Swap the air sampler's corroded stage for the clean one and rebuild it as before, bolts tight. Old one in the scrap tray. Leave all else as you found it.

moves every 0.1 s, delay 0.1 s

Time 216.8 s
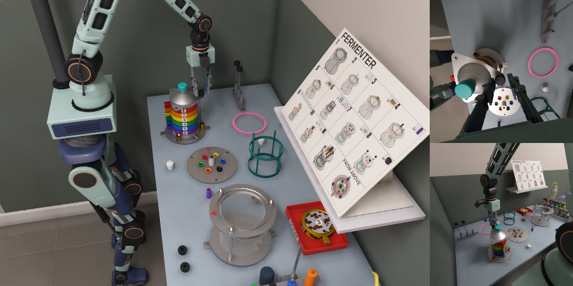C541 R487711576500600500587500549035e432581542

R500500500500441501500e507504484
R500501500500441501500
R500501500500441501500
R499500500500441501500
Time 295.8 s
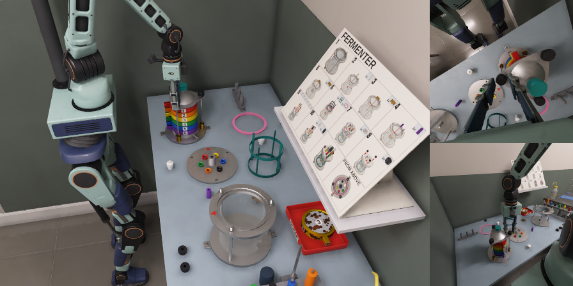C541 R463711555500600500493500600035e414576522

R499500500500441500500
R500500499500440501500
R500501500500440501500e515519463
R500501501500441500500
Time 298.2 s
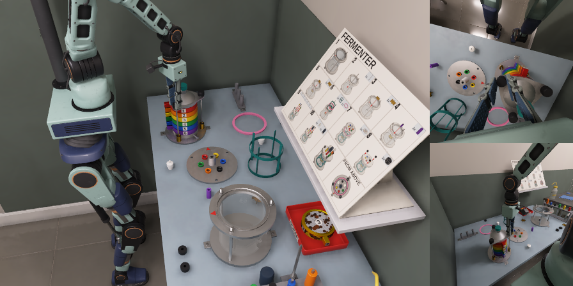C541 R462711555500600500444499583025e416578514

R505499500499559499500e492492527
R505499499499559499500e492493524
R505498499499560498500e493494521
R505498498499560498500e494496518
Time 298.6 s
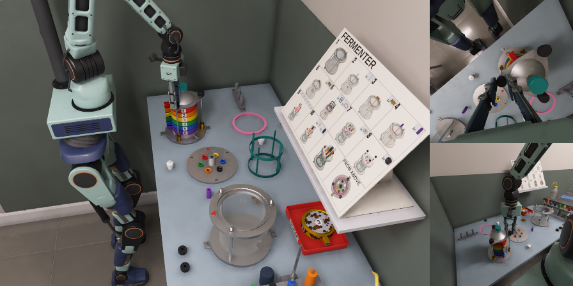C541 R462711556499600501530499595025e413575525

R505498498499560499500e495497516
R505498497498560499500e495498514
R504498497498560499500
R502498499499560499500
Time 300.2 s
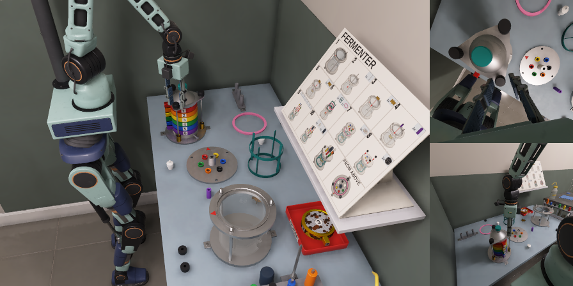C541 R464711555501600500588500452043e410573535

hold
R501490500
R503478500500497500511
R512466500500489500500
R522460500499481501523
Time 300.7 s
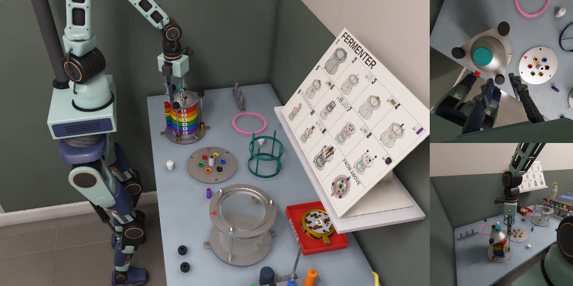C541 R464706555501600500588499453043e406572537

R529458499499477501500
R528461499500477501508
R521471499500482501500
R513482500500488500500
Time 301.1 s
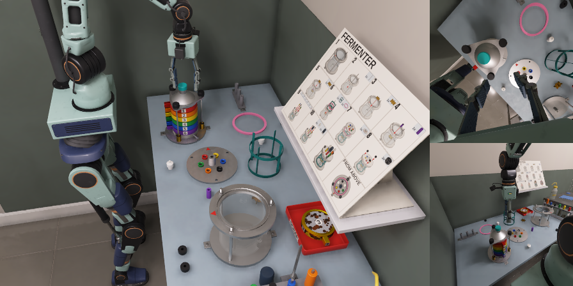C541 R475688555500600500598500483071e402572539

R507492500
hold
hold
hold
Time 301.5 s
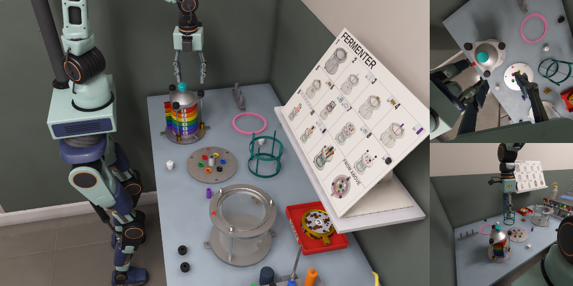C541 R478683555500600500600500493071e403572538

hold
hold
hold
hold
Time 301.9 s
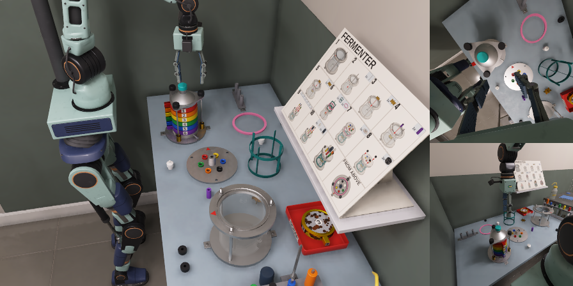C541 R478684555500600500600500493071e403572538

hold
hold
hold
hold
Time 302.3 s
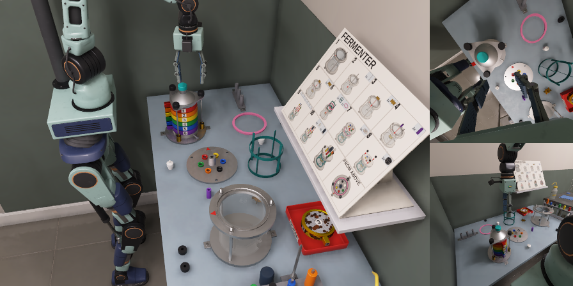C541 R478684555500600500600500493071e403572538

done
